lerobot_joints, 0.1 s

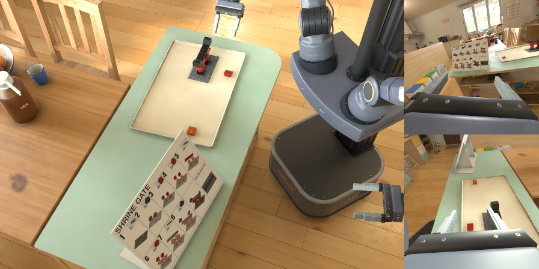R joints 123 41 92 113 -4 49 94, 358 -390 946, 59 56 -59, 69 -73 0, 70. L joints 70 25 1 95 66 89 22, 385 479 986, 78 -61 -16, -62 -71 -33, 110. Torso joints 459. Base. Camera 979 804 2220, -20 -52 -83, -89 46 -7
{"right_j1.pos": 123.3, "right_j2.pos": 40.9, "right_j3.pos": 92.0, "right_j4.pos": 112.8, "right_j5.pos": -3.9, "right_j6.pos": 48.9, "right_j7.pos": 93.6, "right_grip.pos": 64, "left_j1.pos": 69.7, "left_j2.pos": 24.8, "left_j3.pos": 1.4, "left_j4.pos": 94.9, "left_j5.pos": 65.5, "left_j6.pos": 89.3, "left_j7.pos": 22.0, "left_grip.pos": 100, "t1.pos": 459.5, "forward.pos": 0.0, "left.pos": 0.0, "turn_left.pos": 0.0}

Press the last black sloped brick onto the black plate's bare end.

{"done": true}
